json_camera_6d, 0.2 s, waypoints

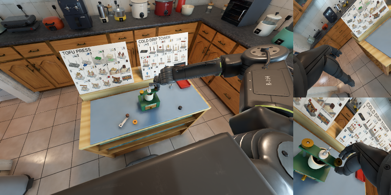R 66 -67 650, 0 59 80, -20 -79 58, 30, tips 13 18 104, 20 60 106, 6 60 105, -8 34 51, -19 34 46. L -547 125 252, 0 58 81, 29 78 -56, 81, tips 13 10 103, 18 -89 104, 3 -89 105, -11 -90 102, -24 -88 86. Base. Head -17 54. Camera 1465, 0 -58 -81
{"right": {"position": [0.066, -0.067, 0.650], "rotation": [-0.979, 0.164, -0.119, -0.203, -0.787, 0.582], "gripper": 0.030, "thumb": [0.013, 0.018, 0.104], "index": [0.020, 0.060, 0.106], "middle": [0.006, 0.060, 0.105], "ring": [-0.008, 0.034, 0.051], "little": [-0.019, 0.034, 0.046]}, "left": {"position": [-0.547, 0.125, 0.252], "rotation": [0.956, -0.239, 0.171, 0.294, 0.776, -0.557], "gripper": 0.081, "thumb": [0.013, 0.010, 0.103], "index": [0.018, -0.089, 0.104], "middle": [0.003, -0.089, 0.105], "ring": [-0.011, -0.090, 0.102], "little": [-0.024, -0.088, 0.086]}, "base": [0.000, 0.000, 0.000], "head": [-0.299, 0.949]}

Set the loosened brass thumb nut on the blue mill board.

{"right": {"position": [0.062, -0.067, 0.650], "rotation": [-0.816, -0.471, 0.334, 0.578, -0.658, 0.483], "gripper": 0.029, "thumb": [0.013, 0.017, 0.104], "index": [0.020, 0.060, 0.106], "middle": [0.006, 0.060, 0.105], "ring": [-0.008, 0.034, 0.053], "little": [-0.019, 0.034, 0.048]}, "left": {"position": [-0.548, 0.125, 0.253], "rotation": [0.956, -0.239, 0.171, 0.294, 0.777, -0.557], "gripper": 0.081, "thumb": [0.013, 0.010, 0.103], "index": [0.018, -0.089, 0.104], "middle": [0.003, -0.089, 0.105], "ring": [-0.011, -0.090, 0.102], "little": [-0.024, -0.088, 0.086]}, "base": [0.000, 0.000, 0.000], "head": [-0.295, 0.948]}
